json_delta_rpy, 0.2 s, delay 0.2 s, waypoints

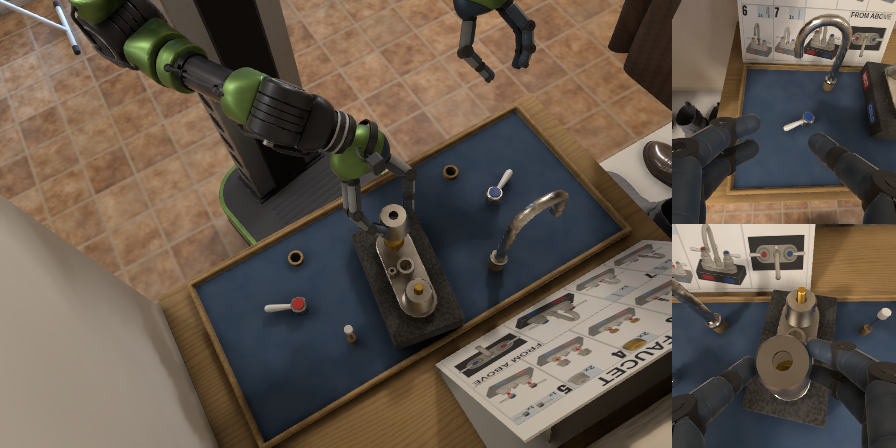R 553 -94 166, 66 -6 -75, -9 -100 0, 38, tips 0 -28 145, 12 26 147, -12 26 146. L 491 204 210, 73 -21 -65, -28 -96 0, 39, tips 0 28 145, 12 -27 147, -12 -27 147. Base. Camera 833 -324 914, -40 19 -90, 63 76 -12

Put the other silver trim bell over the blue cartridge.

{"right": {"position": {"x": 0.1, "y": -0.2, "z": -7.9}, "grip": 0.18, "thumb": {"thumb_x": 0.0, "thumb_y": 7.8, "thumb_z": -1.8}, "index": {"index_x": 0.0, "index_y": -6.7, "index_z": -1.7}, "middle": {"middle_x": 0.0, "middle_y": -6.7, "middle_z": -1.7}}, "left": {"position": {"x": 0.0, "y": 0.3, "z": -0.1}, "grip": 0.30, "thumb": {"thumb_x": 0.0, "thumb_y": -0.4, "thumb_z": 0.0}, "index": {"index_x": 0.0, "index_y": -0.5, "index_z": 0.2}, "middle": {"middle_x": 0.0, "middle_y": 0.2, "middle_z": -0.1}}, "base": {"forward": 0.0, "left": 0.2, "turn_left": 0.1}}
